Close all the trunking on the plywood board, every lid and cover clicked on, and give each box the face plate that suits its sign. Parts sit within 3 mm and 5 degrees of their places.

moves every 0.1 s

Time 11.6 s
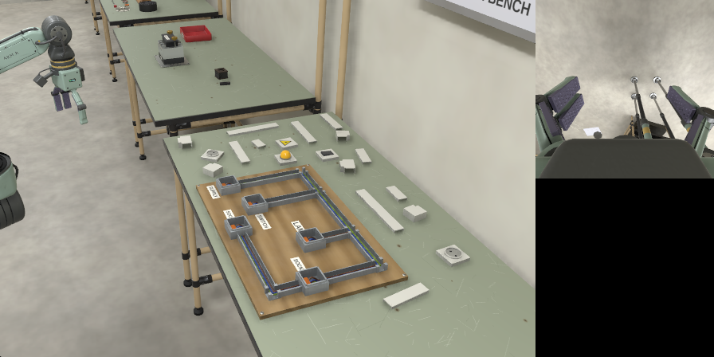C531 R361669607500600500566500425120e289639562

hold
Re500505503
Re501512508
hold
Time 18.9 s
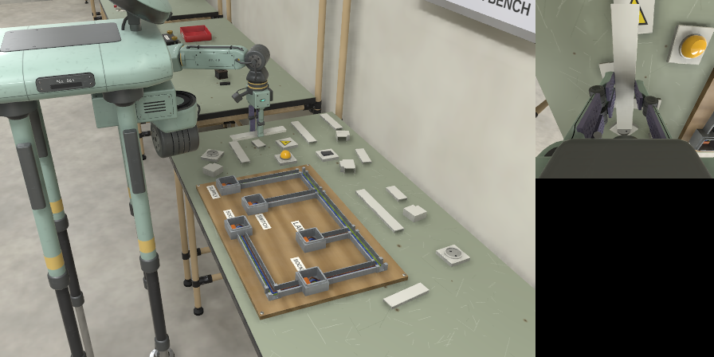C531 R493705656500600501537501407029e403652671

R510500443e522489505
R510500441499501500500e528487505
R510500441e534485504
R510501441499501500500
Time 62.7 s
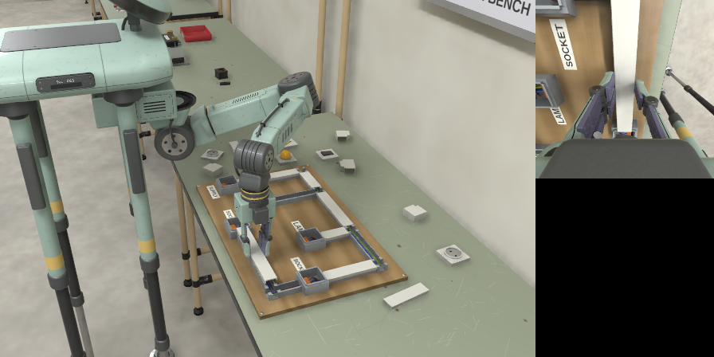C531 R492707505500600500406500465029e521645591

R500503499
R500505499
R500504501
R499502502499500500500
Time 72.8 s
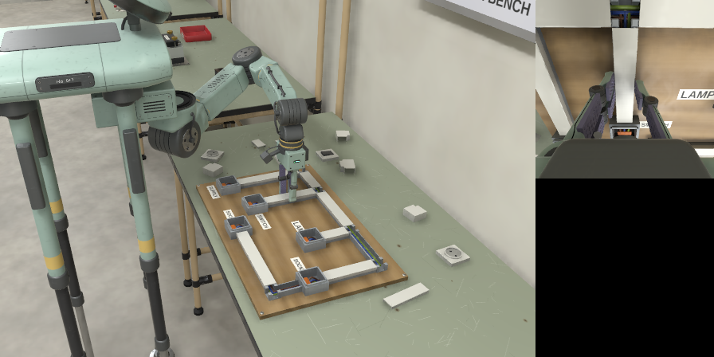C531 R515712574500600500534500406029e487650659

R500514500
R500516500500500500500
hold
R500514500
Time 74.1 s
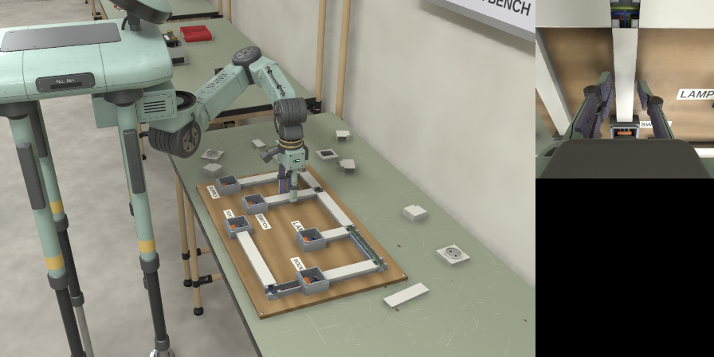C531 R515712574501600500534499406039e486650660

R501495501
R502486503
R508484516500502500500
R517490538500504500500e475505517
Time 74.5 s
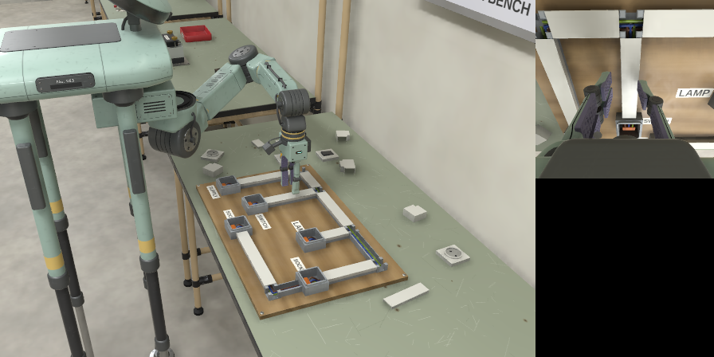C531 R518706579501600500532500405039e484649661

R524496553500505500518e468511522
R526499557500506500500e470516520
R527500559501506500500e474515516
R527501558501506500500e479512512
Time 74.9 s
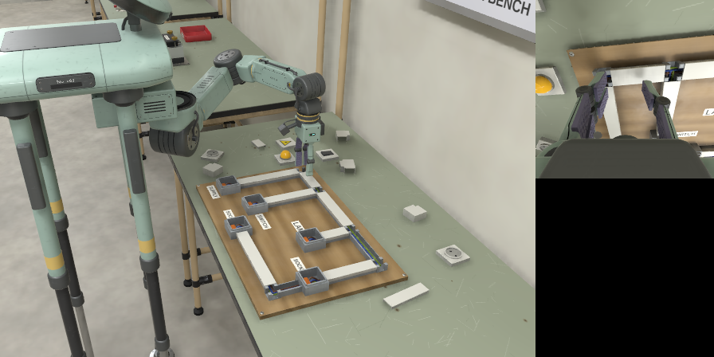C531 R530706604500600500524500403057e471655670

R528501559501506500500e483510509
R527501558501506500500e488509506
R528500559501506500500e491509505
R527500558501506499500e495507503
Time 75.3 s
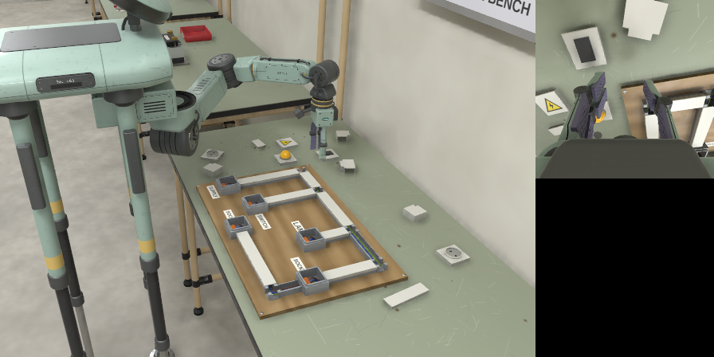C531 R542706629499600499515499401057e465660673

R527501557501506499500e499504501
R528501558501506499500e504502499
R528500558501506500500e509501497
R527500557501506500500e514500495
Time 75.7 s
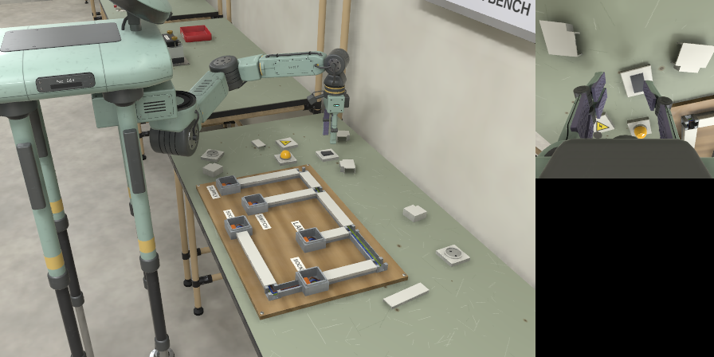C531 R554706655499600499506499400057e467661673

R527502557501506499500e517501494
R526504553501505499500e519502492
R521506542501504499500e518502492
R513508525502503499500
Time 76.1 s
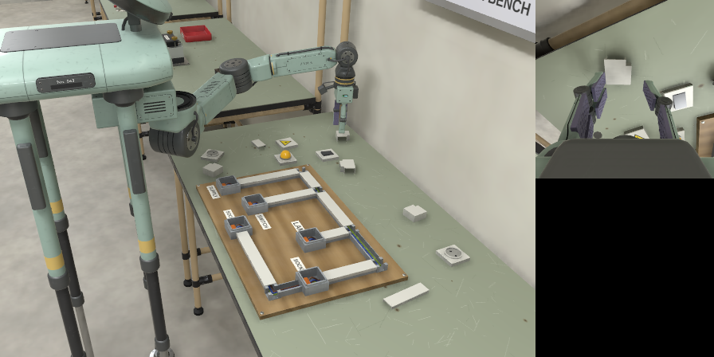C531 R564708675499600499499499400057e475662670

R507508511
hold
hold
hold
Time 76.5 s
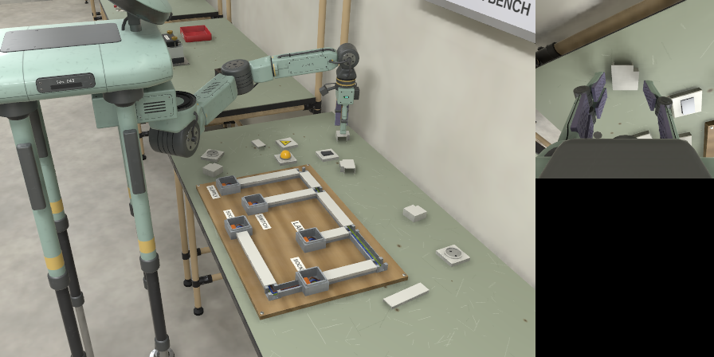C531 R565709677500600500498500400057e476663669

R500500500
R500503500
R500509500
R501511500
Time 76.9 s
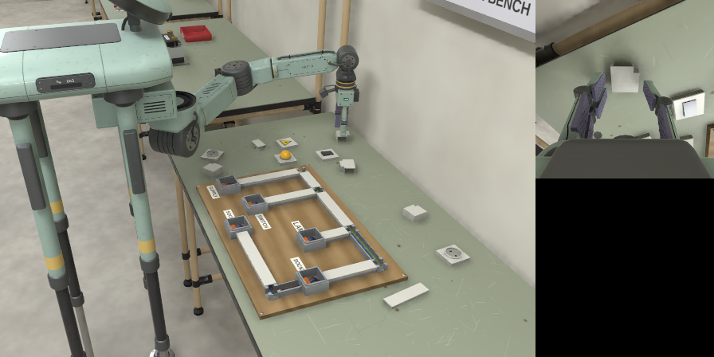C531 R565711677500600500498500400057e476664670

R501509500
R500505500499500500494
R499503500
R500501500500500500477
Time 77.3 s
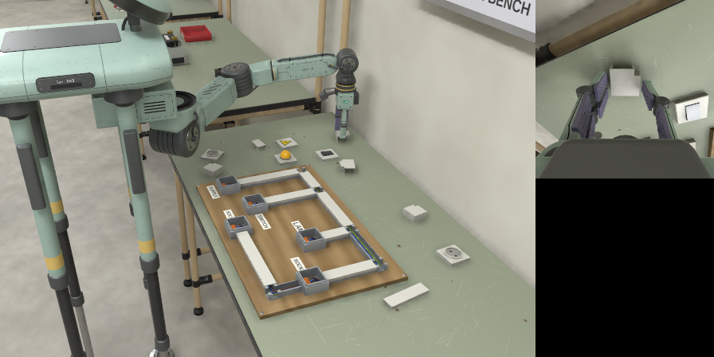C531 R565714677500600500498500400049e476666670

hold
hold
hold
hold
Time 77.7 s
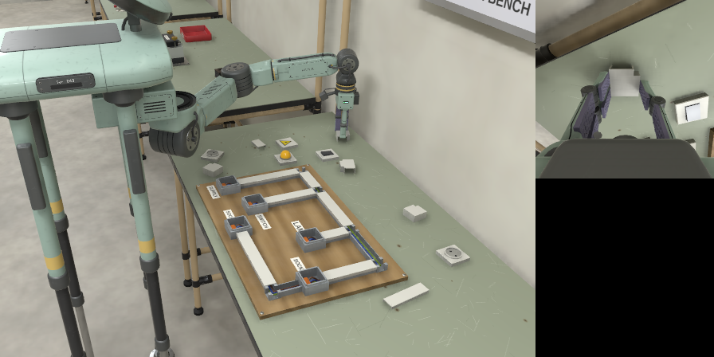C531 R565714677500600500498500400044e476666670

hold
R499496499
R498487497500501500500
R492479487500507500500
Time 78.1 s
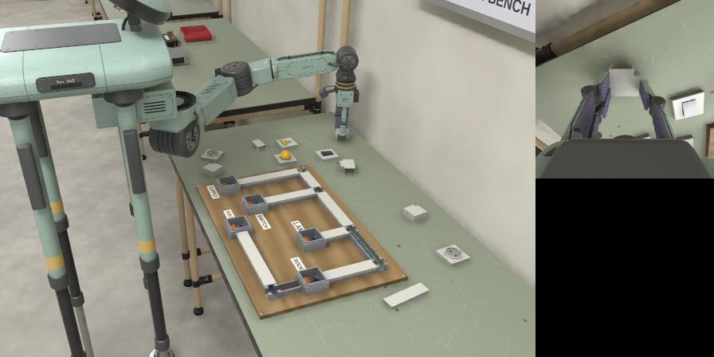C531 R564710675500600500496500400043e475665670

R484475472500514500500e485487505
R477480461500520500500e480489507
R474489454500524501500e481496507
R472496452499525501500e480492506
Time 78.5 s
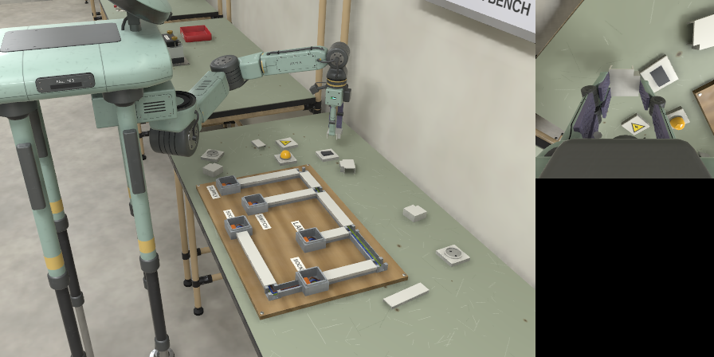C531 R554703658501600501466501406043e467661673

R472499452499525501500e481487504
R471500450499525501500e485492503
R472500449499525501500e490499503
R473500452499525501500e495502502
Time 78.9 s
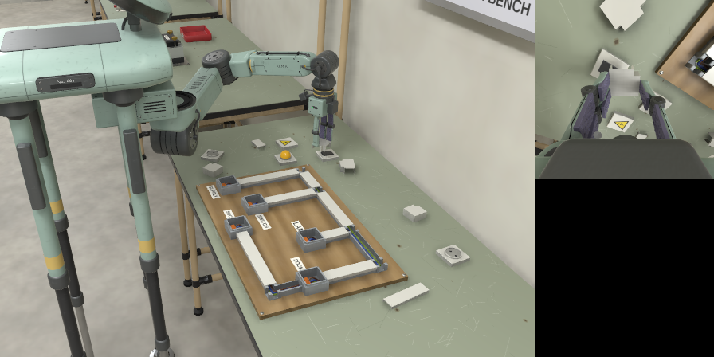C531 R541703637501600501434501425043e461657674

R472501452499525501500e498502501
R471501450499525501500e502503500
R472500451499525501500e506502499
R477500458499522501500e509502498
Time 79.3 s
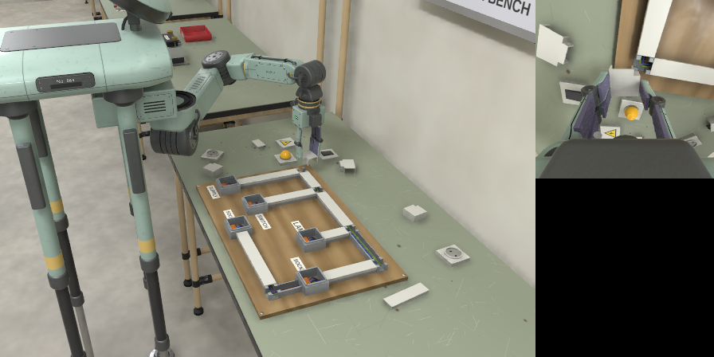C531 R529703616500600501411501455043e461658674

R483501469499516501500e508502498
R490503481499510500500
R496505492
R500505498
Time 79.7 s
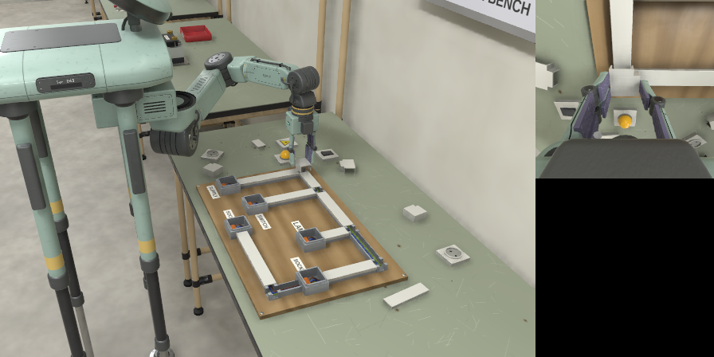C531 R525704609501600500406501466043e463659674

R500503500
hold
hold
hold
R501502500500500501500
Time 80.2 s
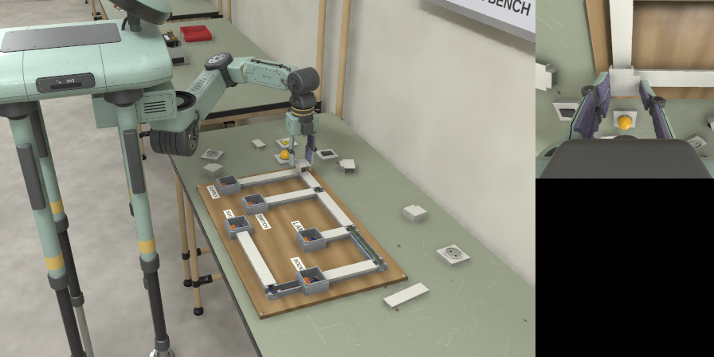C531 R525705609500600500406500466043e463659674

R501504500
R500506499
R500507499
R500509500
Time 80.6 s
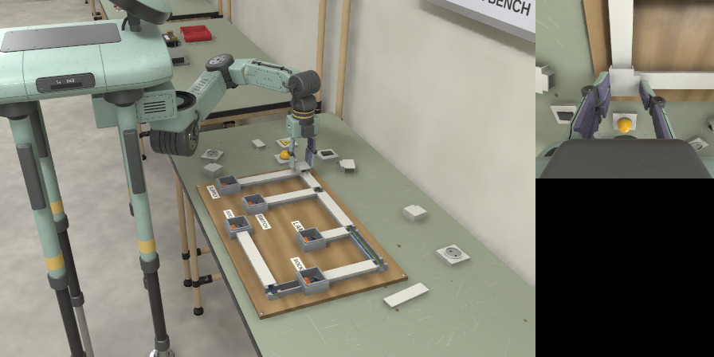C531 R525707609499600500406499466043e464661674

R500511500500499500510
R500507500500499500509
R500502500
hold
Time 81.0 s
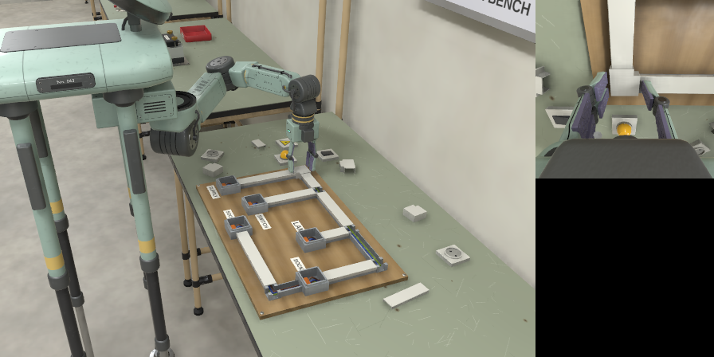C531 R525710609499600500406499465053e464662674

R500499500
R501496501
R502493502
R502494501
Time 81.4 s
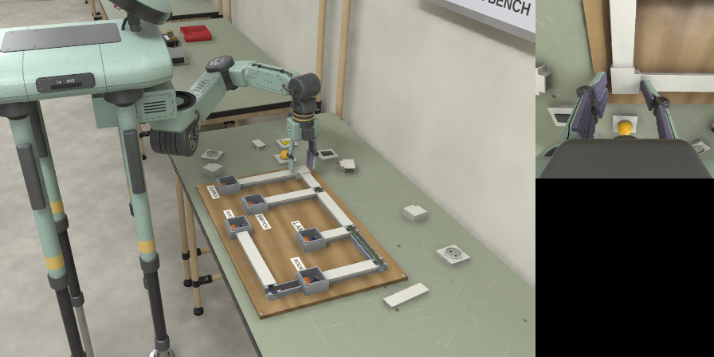C531 R526709610500600500406500465053e464662674

hold
hold
R499500500500500500474
hold
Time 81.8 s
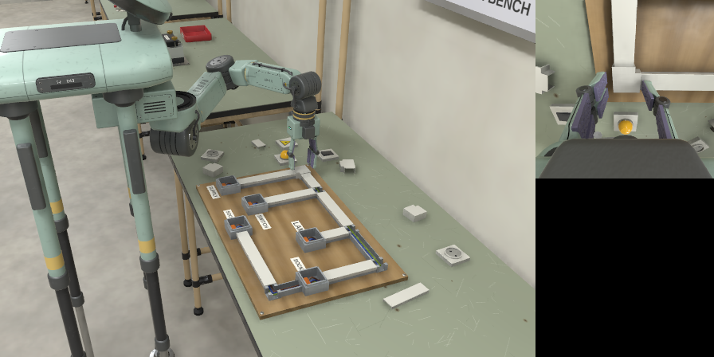C531 R526708610500600500406500465052e464661674

R500500500
hold
hold
hold
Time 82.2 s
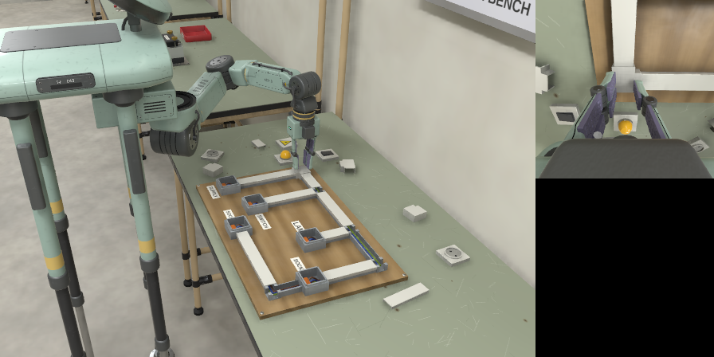C531 R526708610500600500406500465027e464661674

R500501500
R500506500
R500512500e499503501
R500514500
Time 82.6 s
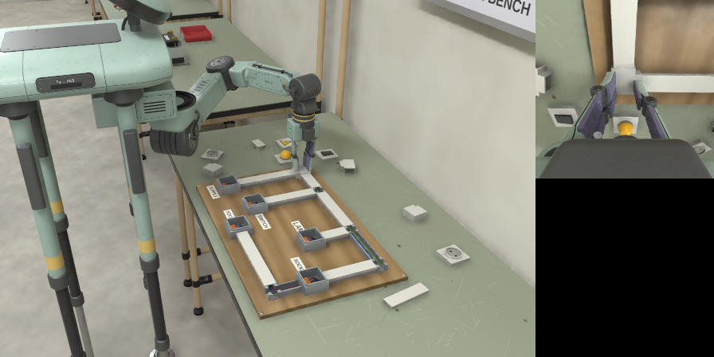C531 R526710610500600500406500465027e464662674

R500516500
R500517500
hold
hold
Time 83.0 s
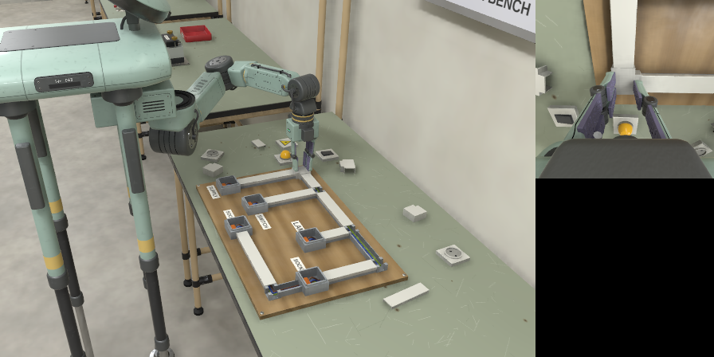C531 R526710610501600500406501465027e464662674

R500507500500500501505
R500496502
R496483513500501501500
R490474526500501500538e472483505
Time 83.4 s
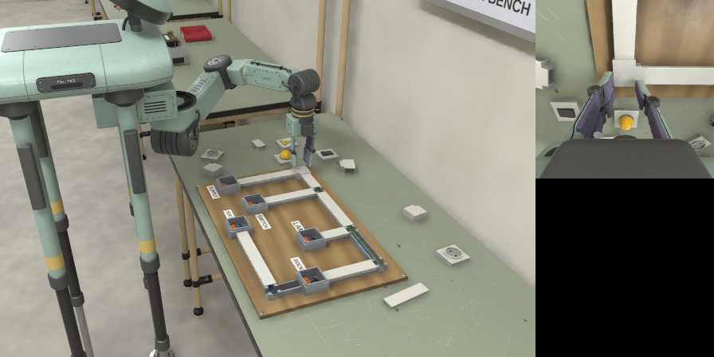C531 R525705613500600500406500466033e462661675

R483482541500502500500e454480507
R479496551500502500500e443486507
R480509550e449502506
R483518543500501500500e459513505
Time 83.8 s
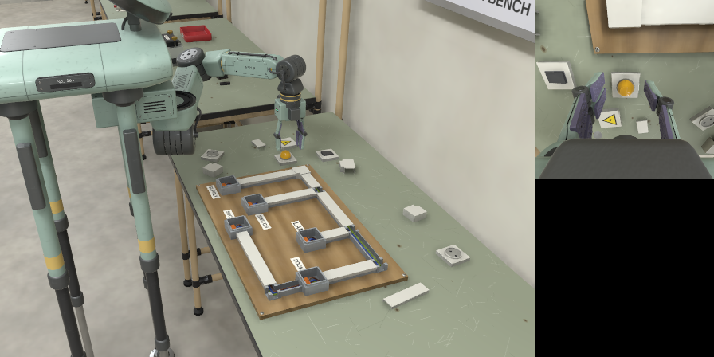C531 R516705634500600499405500468064e440657678

R490521525
R497518508
R500511500
hold
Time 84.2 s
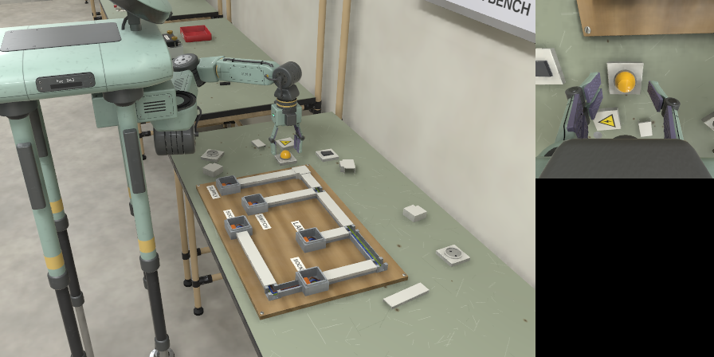C531 R515711638500600500405500468071e434662679

hold
hold
R500508499
R500516499
R501516499
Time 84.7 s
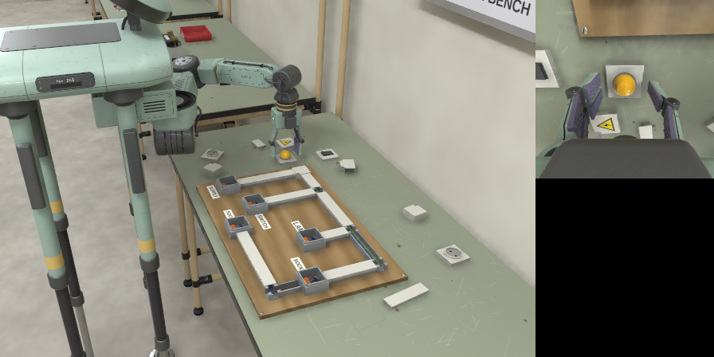C531 R515715638500600500405500468070e435664679

R500511500501500500495
R500506500
R500502500500500500478
hold
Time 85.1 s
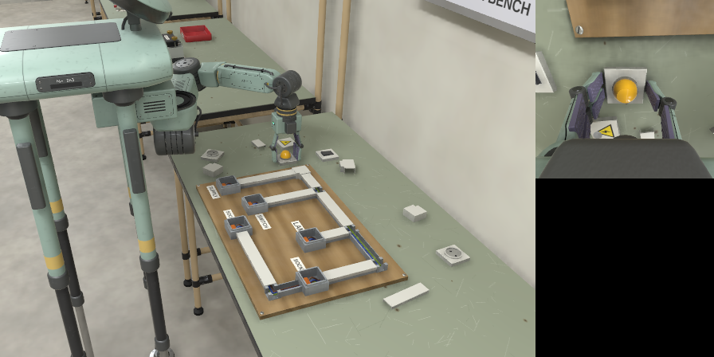C531 R515718638500600500405500468062e435665679

hold
hold
hold
hold
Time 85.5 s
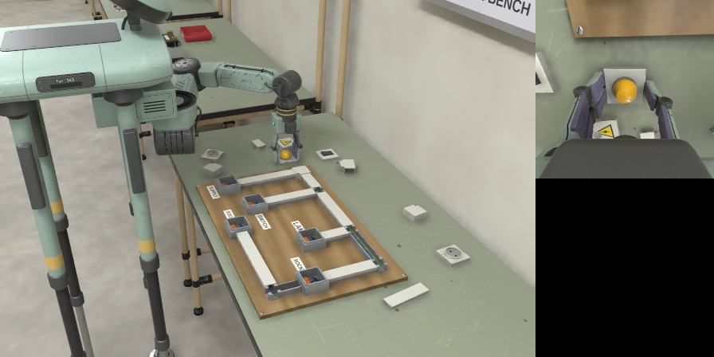C531 R515718638500600500405500468057e435665679

R500499500
R500490498
R501480493e505486498
R503472476e515479497
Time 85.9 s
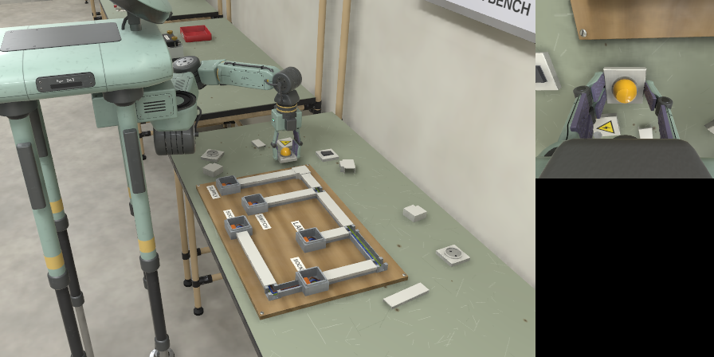C531 R515713637500600500405500468057e436663679

R505470459e528477495
R506480447e538479493
R507491440e545481490
R508498438e550484486
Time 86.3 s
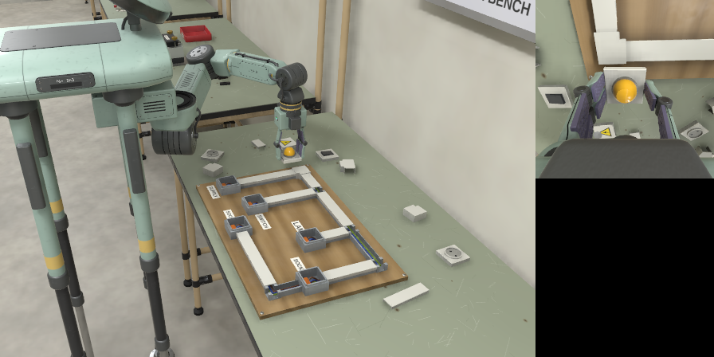C531 R517704615500600501405500468057e451653676

R508500437499499500500e552484482
R507501438e552484477
R507501437e554486472
R508500437e556494468
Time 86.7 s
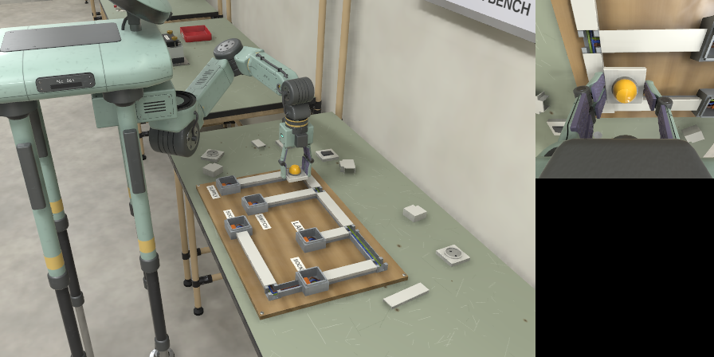C531 R520704591500600501405500468057e475645665

R508500437499499500500e559505464
R508500437e555503459
R508501436e549496453
R508500437e544498450
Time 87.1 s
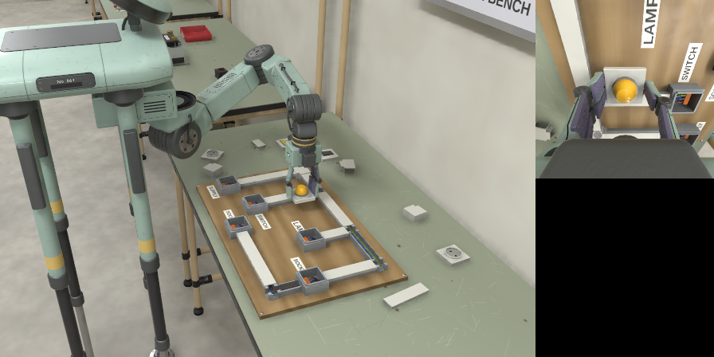C531 R523705560499600501406500467057e499645646

R508500437499499499500e543509448
R507501438
R507501441
R506500455
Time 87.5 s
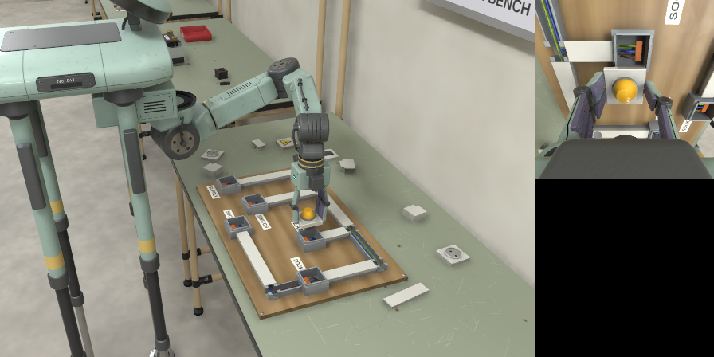C531 R526705533500600501406500466057e515647622

R504501470e510499471
R503504486e504499487
R502506496
R501505500
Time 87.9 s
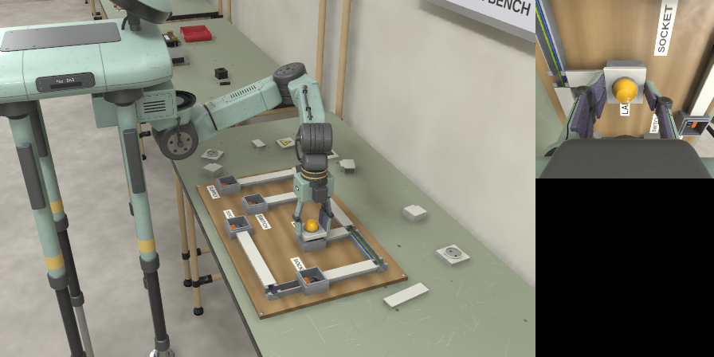C531 R527706524500600500406500466057e518647614

hold
hold
hold
R500501500
R500503499500499500500
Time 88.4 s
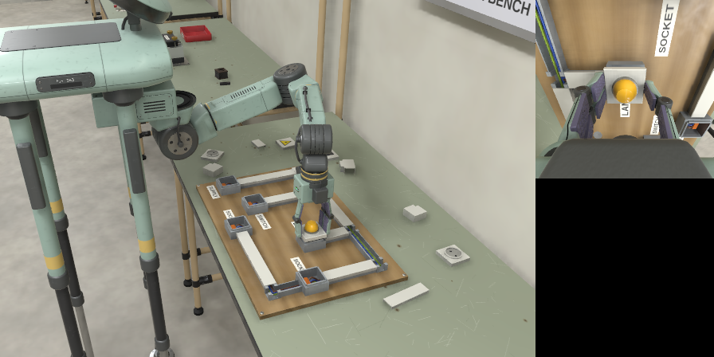C531 R527707524500600500406500466057e518647614

R500505499
R500505500500500500510
R500503500500500500509
hold
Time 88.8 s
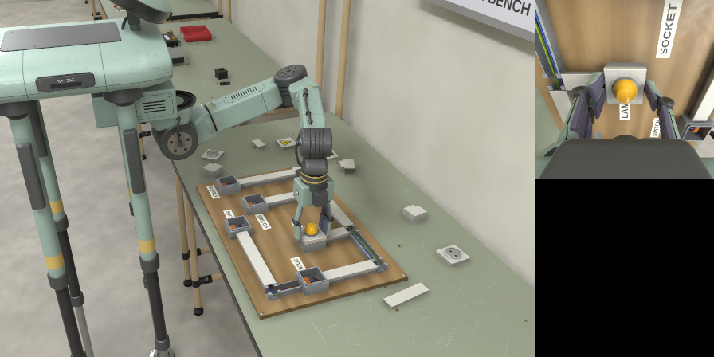C531 R527709524500600500406500465063e518648614

hold
R500499500
R500493501
R500487501500500500495
